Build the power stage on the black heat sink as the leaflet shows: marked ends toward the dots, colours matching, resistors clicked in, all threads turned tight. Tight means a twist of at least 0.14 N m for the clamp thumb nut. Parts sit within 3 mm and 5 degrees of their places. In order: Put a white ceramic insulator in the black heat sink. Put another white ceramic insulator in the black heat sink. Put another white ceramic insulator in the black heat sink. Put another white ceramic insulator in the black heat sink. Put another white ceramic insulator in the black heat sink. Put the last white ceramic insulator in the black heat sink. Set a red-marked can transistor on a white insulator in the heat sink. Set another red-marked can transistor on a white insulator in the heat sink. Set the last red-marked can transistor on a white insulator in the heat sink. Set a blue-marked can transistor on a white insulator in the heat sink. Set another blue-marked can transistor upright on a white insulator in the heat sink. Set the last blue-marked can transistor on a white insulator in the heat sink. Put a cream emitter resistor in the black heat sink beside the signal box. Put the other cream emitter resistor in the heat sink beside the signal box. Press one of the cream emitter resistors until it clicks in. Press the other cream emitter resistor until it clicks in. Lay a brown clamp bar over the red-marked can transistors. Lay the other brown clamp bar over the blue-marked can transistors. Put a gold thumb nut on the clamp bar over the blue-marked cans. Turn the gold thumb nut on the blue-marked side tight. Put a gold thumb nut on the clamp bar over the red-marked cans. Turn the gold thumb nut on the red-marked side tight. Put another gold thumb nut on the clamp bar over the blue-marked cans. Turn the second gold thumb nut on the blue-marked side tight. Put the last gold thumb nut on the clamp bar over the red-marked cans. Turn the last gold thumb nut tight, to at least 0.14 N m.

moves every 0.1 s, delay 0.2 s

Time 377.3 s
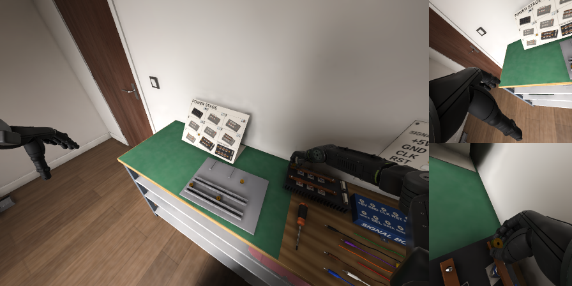C541 R605643375500600498505502600013t512526604i520551606m505552606r492534550l482534545e612565285 L406563311500600499513499401081t513510603i518411604m503410605r489410602l476412586e371543227

R500498500502562499500m500494497r500501499l500501499
R500498500501566499500
R500498500501568499500
R499498500500568499500e450513540
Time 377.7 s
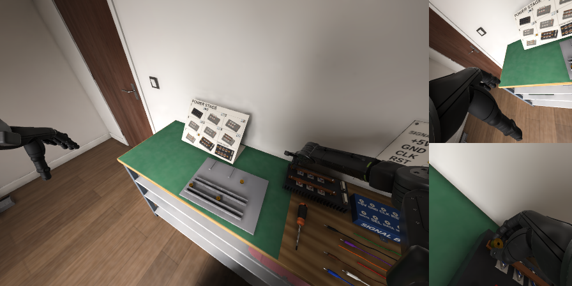C541 R605644375499600500565501576013t512526604i520551606m505551605r492534548l482534543e607567292 L406563311500600500513500401081t513510603i518411604m503410605r489410602l476412586e370543227

R499499499499566499500t504514496i499493498r500501499e439509543
R498498499499549499500
R498497499500528499500
R498497499500511500500
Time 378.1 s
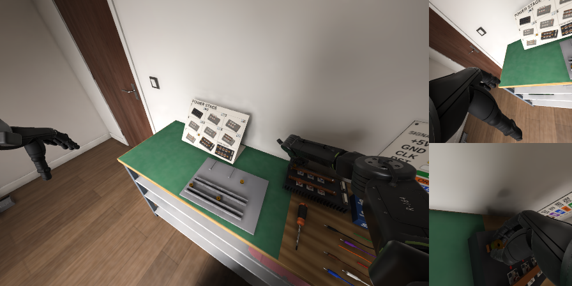C541 R606644375500600500600500510013t510525604i520549605m505551605r492535548l482535543e591570304 L406563311500600500513500401081t513510603i518411604m503410605r489410602l476412586e371543227

R499498498
hold
hold
R499498499500499501500t503508498i499496498m500496498
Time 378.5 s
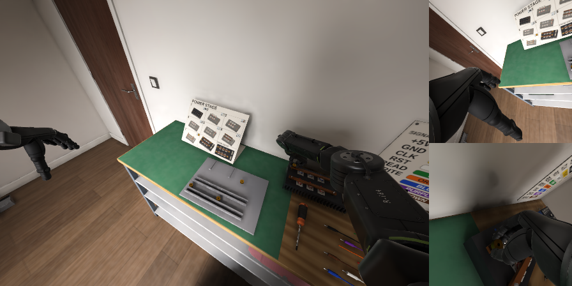C541 R605643375501600500600499494013t510526604i520550606m505552605r492536547l482535543e587570306 L406563311500600500513500401081t513510603i518411604m503410605r489410602l476412586e370543226

R499498499500496500500t500501500i500499500m500499500e501494501
R499498499500484500500t500499500i500501500m500501500e513489496
R499498499500469500500t500498500i500501500m500501500
R500499499499452501500t500498500i500502500m500502500
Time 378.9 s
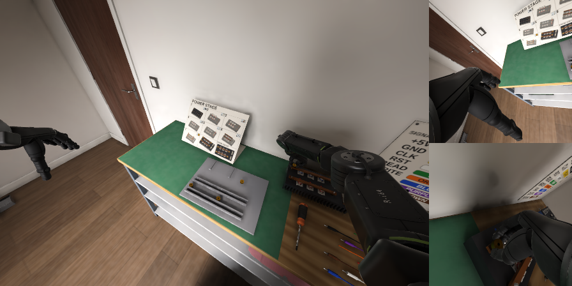C541 R605643375501600500600499497014t510525604i521551606m505553606r492536547l482535543e589569305 L406563311500600500513500401081t513510603i518411604m503410605r489410602l476412586e370543226

R500500498499440501500t500497500i500503500m500502500
R500500497500433501500t501496500i500507500m500504500r500499502l500499502
R500500496500431501500t502496500r500499505l500499503
R500499497500434501500t502498500r500499505e528491472
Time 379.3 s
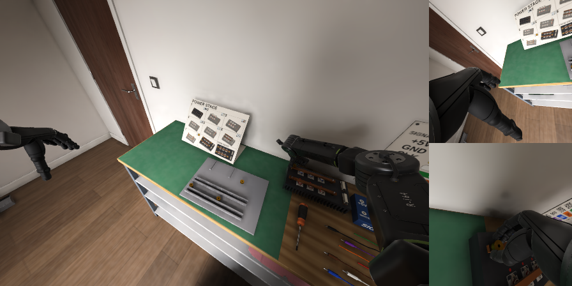C541 R605643375501600500587500550020t510522605i520553606m505555606r492536547l482535543e603564296 L406563311500600500513499401081t513510603i518411604m503410605r489410602l476412586e371543226

R500499497500438501500t501501500r500499503l501499504
R500499498501444501500r500500502
R501498499502451500500i499500500r500500502l500500503
R502497501502457500500l500500502
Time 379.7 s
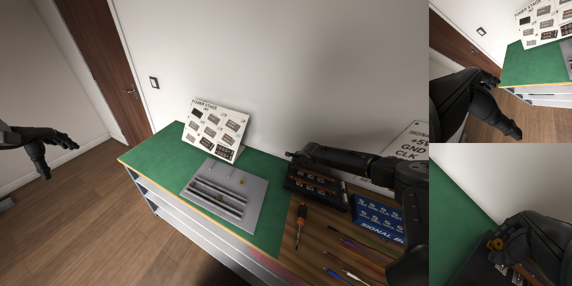C541 R605643375500600498528502596026t512520605i520558606m505558606r492534552l482533547e611562288 L406563311500600500513500401081t513510603i518411604m503410605r489410602l476412586e370543227

R502497502502459500500r500500502
R501498501501454501500e490533502
R501499500501447501500
R499500498502452502500
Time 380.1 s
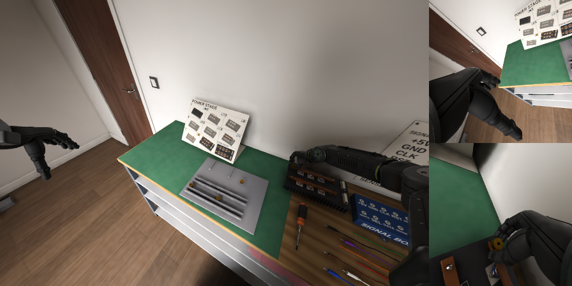C541 R606643375501600498477502597025t512521605i520558606m505558606r492534555l482533550e611567287 L406563311500600500513500401081t513510603i518411604m503410605r489410602l476412586e370543227

R498499497502468502500
hold
hold
hold
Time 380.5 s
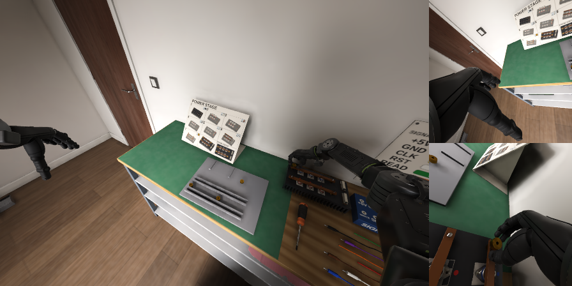C541 R606643375500600500435500576025t512521605i519558606m505558606r492534555l482533550e604574292 L406563311500600499513499401081t513510603i518411604m503410605r489410602l476412586e370543226

hold
Rt500503500i500496500m501496500
Rt500505500i500494500m501494500
Ri500493499m500494499
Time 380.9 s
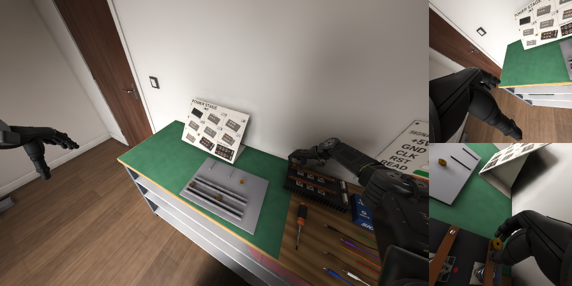C541 R606643375500600500433500574025t512521605i519558606m505558606r492534555l482533550e603574292 L406563311500600500513500401081t513510603i518411604m503410605r489410602l476412586e370543227

Rt500504500i500493499m500494499
Rt501500500i500498500m500494500
Rt501503499i500498499m500499499
Rt501509497i499496498m500497498r500500499l500500499
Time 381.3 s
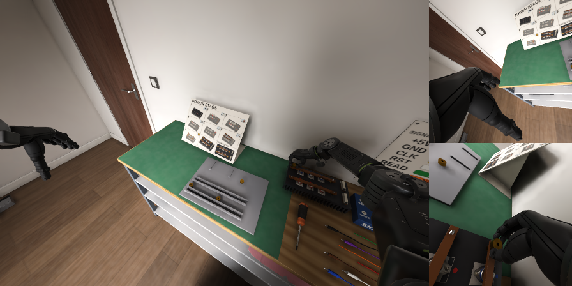C541 R606643375500600500433500574016t513524605i520553606m505552606r492534555l482533550e604574292 L406563311500600500513500401081t513510603i518411604m503410605r489410602l476412586e371543226

Rt501514496i499493498m499495497r500500497l500500498
R500499499500503500500t501510497i499495498m500496498l501500498
R500499499500520500500t501508498l501500498
R500499499500539499500t501509498i499494498m500496498r500500498l501501498
R499499499501548500500r500500498
R498499498502548501500t501511497i499493498m499496498r500500498l500500498
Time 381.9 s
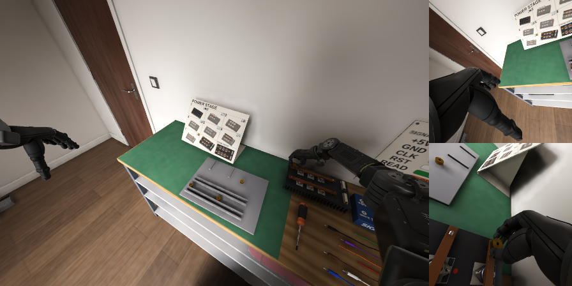C541 R606643375501600499443501582014t512526604i520553605m506551605r492534552l483533547e608572288 L406563311500600500513500401081t513510603i518411604m503410605r489410602l476412586e371543226

R498499498502546502500t501512496i499492498m500495498r500500498l500500498
R498499499501546501500t502512496r500500498
R498499500501548501500r500500498l500500498
R498498500502552500500t504511497r499501498l500501498
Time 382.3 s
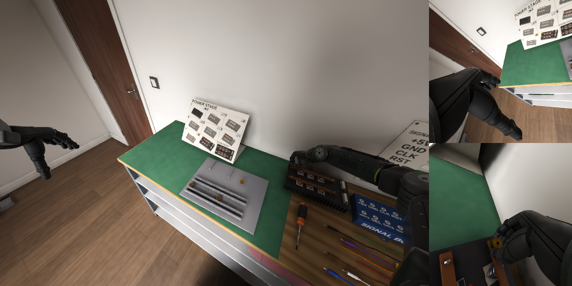C541 R606643375500600499494501600013t511527604i520553605m505551605r492534550l482533545e612565285 L406563311500600500513500401081t513510603i518411604m503410605r489410602l476412586e370543227

R499498501502558499500
R499498501502564499500e476508525
R499498501501567499500
R499498501500568499500
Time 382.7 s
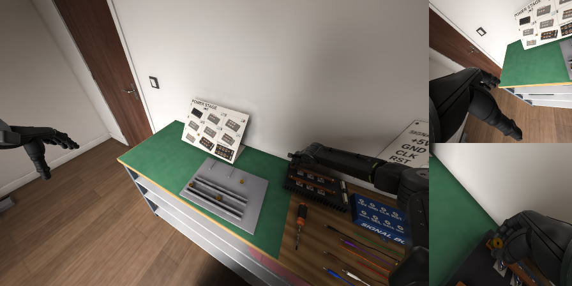C540 R605643375499600499553501585013t511526604i521552605m506551605r491535548l482534543e609566290 L406563311500600500513500401081t513510603i518411604m503410605r489410602l476412586e370543227

R498499500500569499500t505513496r500501499l500501500e447511542
R498499499499564499500e440506542
R498498500500545499500t507514496i499495499
hold
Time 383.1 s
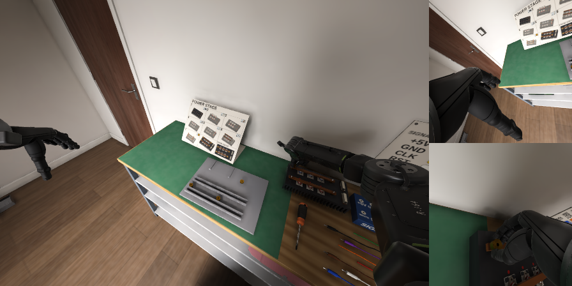C540 R606644375499600500597501523013t510525604i520550605m506551605r491535547l482535543e594570302 L406563311500600500513500401081t513510603i518411604m503410605r489410602l476412586e371543227

hold
hold
hold
R499499500t508513496i498494497
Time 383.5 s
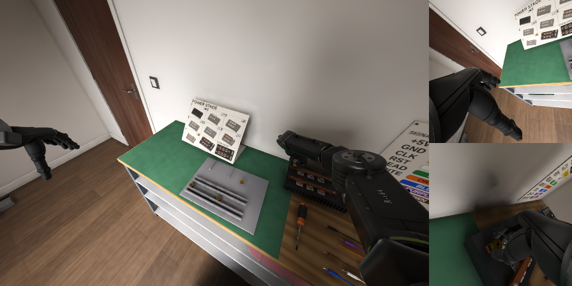C540 R605643375501600501600499494013t510526604i520551606m506551605r491536547l482535543e588570306 L406563311500600500513500401081t513510603i518411604m503410605r489410602l476412586e371543227

R499499500499500500500t504506499i499497499m500497499
R499499500499496501500t499500500i501500500m500501500e500495502
R499499500499484501500t500499500i501501500
R499499500499469501500t500498500i500501500m500501500
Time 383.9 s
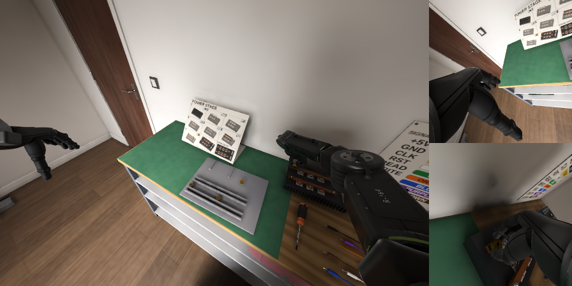C540 R605643375501600500600499495014t510525604i520552605m506552605r491536547l482535543e588570306 L406563311500600500513500401081t513510603i518411604m503410605r489410602l476412586e371543227

R500500498499453501500t501498500i500503500m500501500
R500499497500440501500t501497500i500504500m500502499
R500499497500433501500t501496500i500505500m500504499r500498502l500500502e544485464
R500499496500431500500t502497500m500503500r500498505l500498504
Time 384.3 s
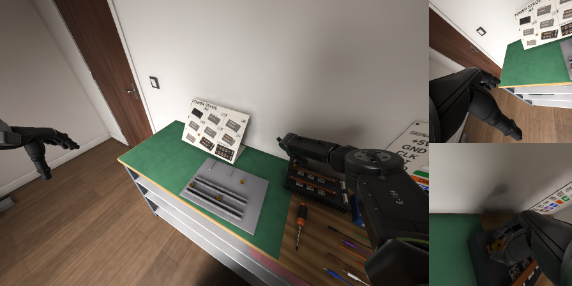C541 R605643375500600500595500533019t510523604i520554606m506555606r491536547l482535543e600565299 L406563311500600499513499401081t513510603i518411604m503410605r489410602l476412586e371543226

R500499497500435500500t502499500r500499504l501497504
R500500497500440501500r500500503l501498504
R500500498500446501500r500500502l500500502
R502499500501453501500l500500502
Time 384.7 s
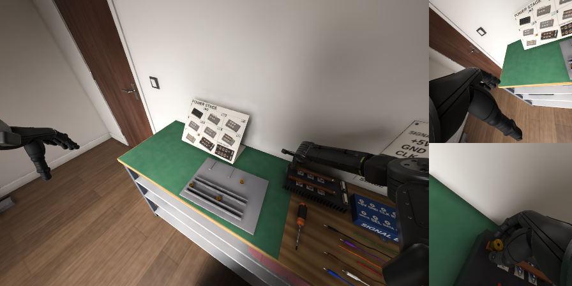C540 R605644375500600499544501590026t512520604i520558606m506558605r492534551l482533547e610562289 L406563311500600500513500401081t513510603i518411604m503410605r489410602l476412586e370543227

R502497501502458500500r500500502
R502497501502461500500
R502497501502456500500r500500502l501500501e493531500
R501498500501449501500r500500502
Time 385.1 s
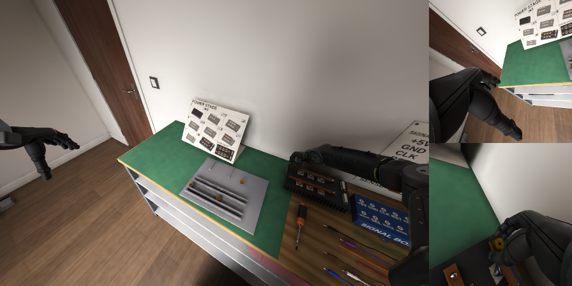C541 R605644375500600498491502600025t512520604i520558606m506558605r492534553l482533549e611564287 L406563311500600500513500401081t513510603i518411604m503410605r489410602l476412586e370543227

R500499498501449502500
R498500497502464502500
hold
hold
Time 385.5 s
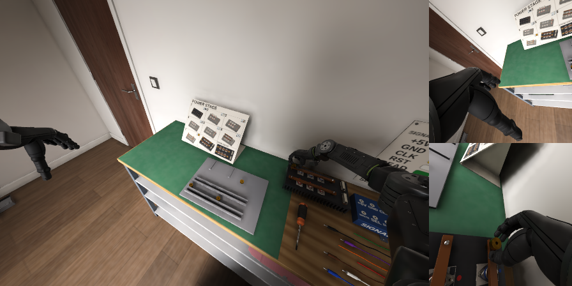C541 R606643375501600499441501580025t512520604i520558606m506558605r492534555l482533550e604574292 L406563311500600500513500401081t513510603i518411604m503410605r489410602l476412586e370543227

hold
hold
R500499499500500500500t501502500i500497500m500498500
Rt501505500i500494500m500495500
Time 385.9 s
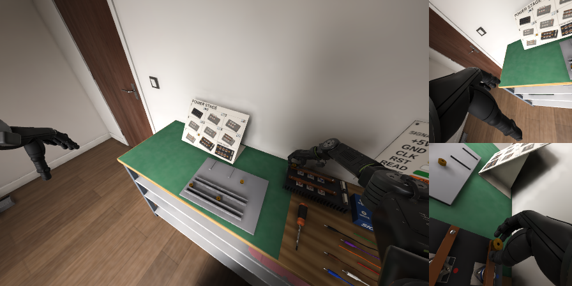C541 R605643375500600500433500574025t512520604i520558606m506558605r492534555l482533550e604575292 L406563311500600500513500401081t513510603i518411604m503410605r489410602l476412586e370543227

Rm500495500
Rt500504500i499494500m500495500
Rt500499500i499494500m500495500
Rt500501500i500498500m500499500
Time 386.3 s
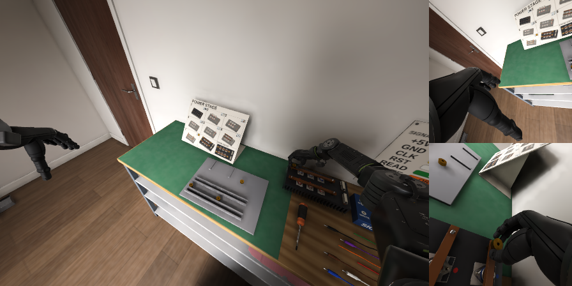C541 R605643375500600500433500574017t513524605i520553606m506553605r492534555l482533550e603575292 L406563311500600500513499401081t513510603i518411604m503410605r489410602l476412586e370543226

R500499499t500507498i499496498m499497498r500500499
Rt501513496i499495497m499496497r500500497l500500498
R500499499500501500500t501515495i499493497m499494497
R501499499500516500500t501514496m500495498
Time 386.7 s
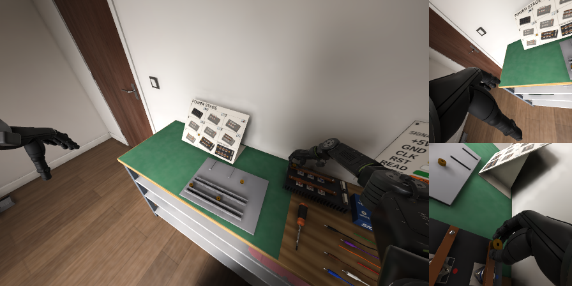C541 R605643375500600500433500574015t513524604i520551606m505552605r492534555l482533550e603575292 L406563311500600500513500401081t513510603i518411604m503410605r489410602l476412586e371543226

R501499499500536499500r500500498l501500498
R500498499500548499500t502510497r500500498
R499498498501549500500t501511497r500500498l501500498
R498499498502546501500t501512496i498492497m500495498r500500498l500500498
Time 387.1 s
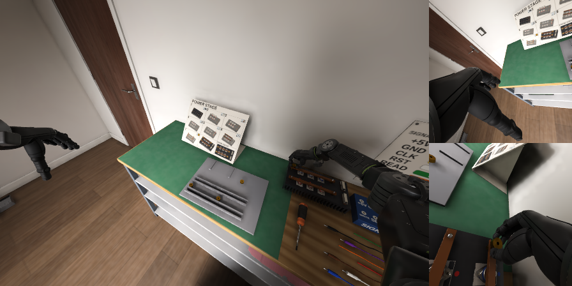C541 R606644375501600499452502588013t513526604i521552605m505551605r492534552l483533547e610571287 L406563311500600500513500401081t513510603i518411604m503410605r489410602l476412586e371543226

R498499499502545502500r500500498
R498499499502547501500i498492498r500500498l500500498
R499498500502551500500
R499498500502557499500e486502517
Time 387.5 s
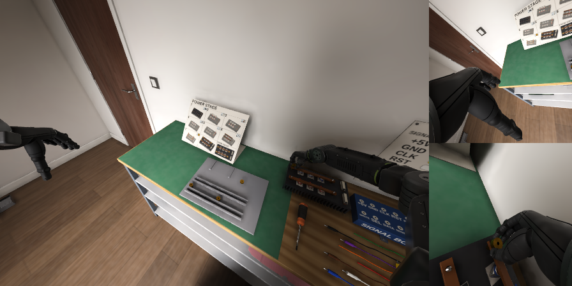C541 R605644375500600498505502600013t512526604i521552605m505552605r492533550l482533545e612565285 L406563311500600499513499401081t513510603i518411604m503410605r489410602l476412586e370543226

R499498501502563499500t503512497r500501499l500501499
R499498501501566499500
R499498501501568499500
R499498500500568499500t505514496i499494498r500501499l500501499e450513539
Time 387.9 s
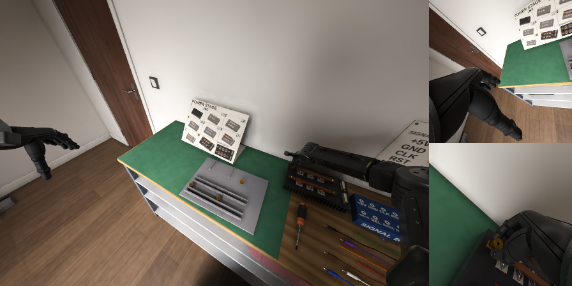C540 R605644375500600500565501576014t511525604i520551605m505552605r492534548l482533544e606567292 L406563311500600500513500401081t513510603i518411604m503410605r489410602l476412586e370543227

R499499498499566499500e441510540
R498498498499549500500
R498497498500528500500
Rt503513496i499496498m500493497r499501500
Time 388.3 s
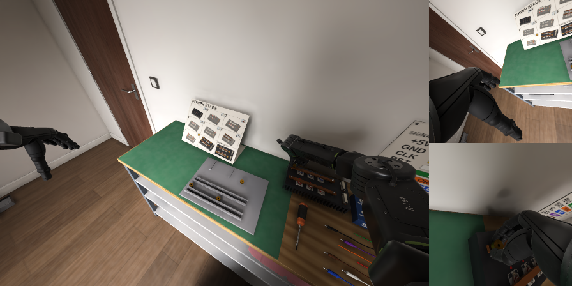C541 R606644375500600500600500510013t512525604i520549605m505552605r492535547l482535543e591570304 L406563311500600500513500401081t513510603i518411604m503410605r489410602l476412586e371543227

R499498498
hold
hold
R499498499499499500500t502507498i499497499m499496498e496497503
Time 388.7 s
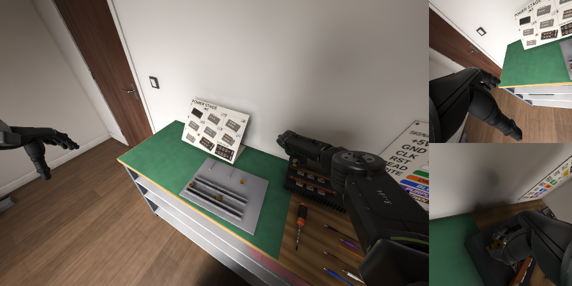C541 R605643375500600500600500494013t513526604i520550605m506553605r491536547l482535543e588571305 L406563311500600500513500401081t513510603i518411604m503410605r489410602l476412586e370543226

R499498499500496500500t500501500i500499500m500499500e500493502
R499498499500484500500t500499500i500501500m500501500e513489496
R500499498500469500500t500498500i500501500m500501500
R500500498500452500500t500497500i500502500m500502500
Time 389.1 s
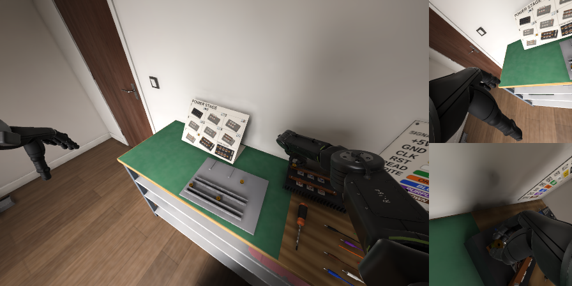C541 R605643375500600500600500497014t513525604i520551605m505554606r491536547l482535543e589569305 L406563311500600500513500401081t513510603i518411604m503410605r489410602l476412586e370543226

R500500497500440500500t500497500i500503500m500502500
R500499497500433501500t500496500i500503500m500503500
R500500497500431501500
R500500497500434501500t500499500i500503500r500500501l500500501e528492471
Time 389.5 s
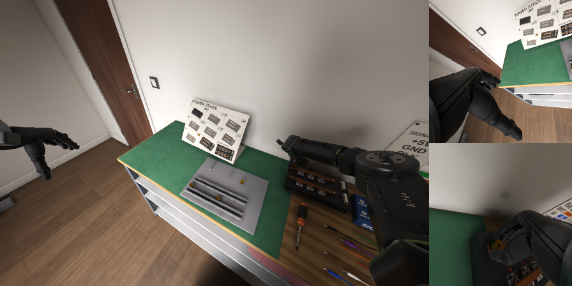C541 R605643375501600500587499550020t513522604i520553605m506556606r491536547l482535543e604564295 L406563311500600500513500401081t513510603i518411604m503410605r489410602l476412586e371543226

R500500497500438500500i500503500r501497503l500499503
R500499498501444500500r500498505l501498505
R502498499501451500500r500499503
R502497501502457500500r500500502l500500502
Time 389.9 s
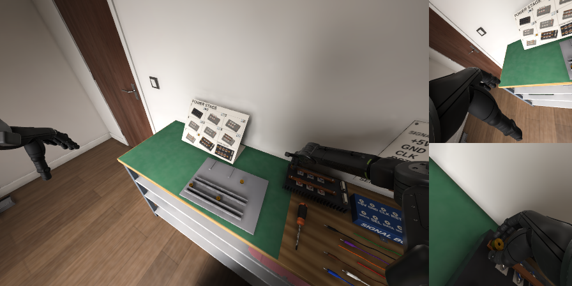C541 R605644375500600498528502596024t513521604i520557605m505558606r492534549l482534544e611562288 L406563311500600500513500401081t513510603i518411604m503410605r489410602l476412586e370543227

R502497501502459500500r500500502l500500501
R502498501501454501500l500500501e489533502
R502498500501447501500r500500502
R500500498501452502500r500500502l500500501
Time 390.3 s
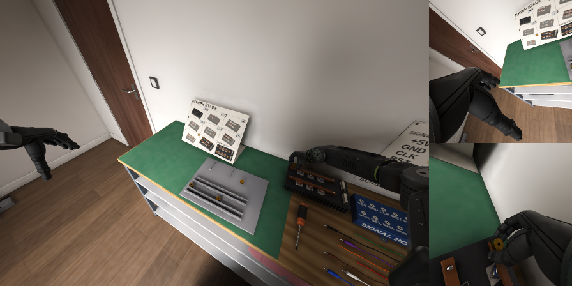C541 R605643375501600499477502597025t513521604i520557605m505558606r492534553l482533548e611568287 L406563311500600500513500401081t513510603i518411604m503410605r489410602l476412586e370543227

R497500497502468502500l500500501
Rl500500502
Rr500500501
hold
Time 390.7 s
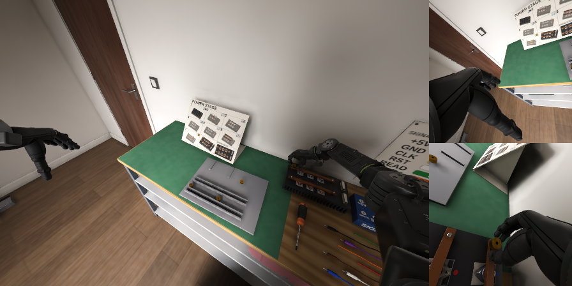C541 R605644375500600500435500576025t513521604i520557605m505558606r492533555l482533549e603575292 L406564311500600499513499401081t513510603i518411604m503410605r489410602l476412586e370543226

hold
Rt500502500i500498500m500496499
Rt500505500i500496500m500494499
R500499499i500496500
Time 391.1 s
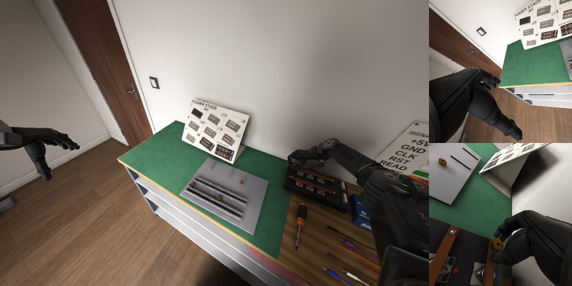C541 R605644375500600500433500574025t513521604i520557605m505558606r492533556l482533550e603575293 L406564311500600500513500401081t513510603i518411604m503410605r489410602l476412586e370543227

Rt500504500i500495500m500495500
Rt500499500i500495500m500500501
Ri499495500m500501500
Rt500503499i499499500m500498499
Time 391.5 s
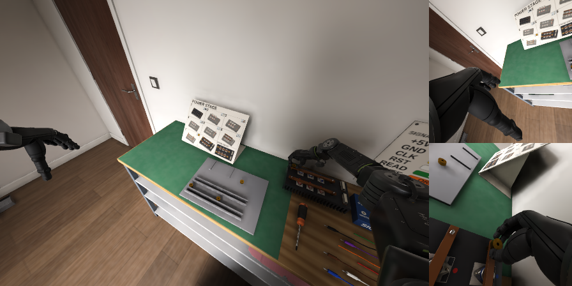C541 R605644375500600500433500574016t513524605i520553605m506553606r492533556l482533550e603575293 L406564311500600500513500401081t513510603i518411604m503410605r489410602l476412586e370543226

Rt500509498i499497499m500495498r500500499l501500499
R500499499500503500500r500500497l501500498
R501499499500520500500t500507499
R501499499500539499500t501508498i499496498m499495498l500500498
R500499498501548500500t501510497i499495498r500500498l500500498
